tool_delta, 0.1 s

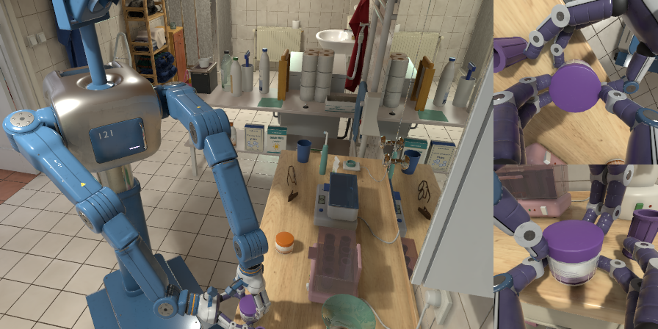R -2 910 640, 98 21 0, 0 0 -100, 70, tips 0 -39 144, 12 65 147, -12 31 146. L 3 876 642, 0 100 1, -64 -1 77, 54, tips 0 36 145, 12 -36 146, -12 -35 146. Camera 1733, 0 54 84, 100 1 0

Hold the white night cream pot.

R501500500500500501485t500514497i500500500m500481496 L501498500501501445485t500473493i500522495m500520496
